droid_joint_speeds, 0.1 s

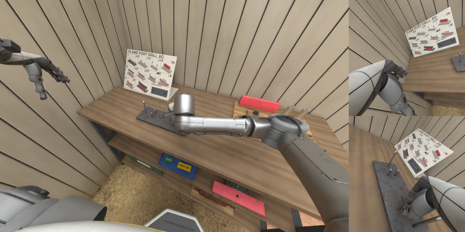R joints 71 23 -75 114 34 -82 76, 563 135 52, 5 2 -100, 88 47 5, 1, tips 17 39 134, 17 64 135, 7 48 68, -11 47 60. L joints -10 81 49 130 78 -102 46, 415 562 284, 0 0 -100, -94 -35 0, 104, tips 9 10 133, 25 -112 135, 6 -113 135, -11 -113 131. Torso joints 663. Base. Camera 134 23 515, 70 17 -69, 24 -97 0

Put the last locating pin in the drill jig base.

[0.00, 0.01, 0.01, 0.02, 0.01, -0.01, 0.01, 0.97, -0.007, -0.032, 0.001, -0.005, 0.024, 0.000, 0.000, 0.000, 0.000, 0.000, 0.000, 0.000, 0.00, 0.00, 0.00, 0.00, 0.00, 0.00, 0.00, 0.00, 0.000, 0.000, 0.000, 0.000, 0.000, 0.000, 0.000, 0.000, 0.000, 0.000, 0.000, 0.000, 0.000, 0.000, 0.000, 0.00]
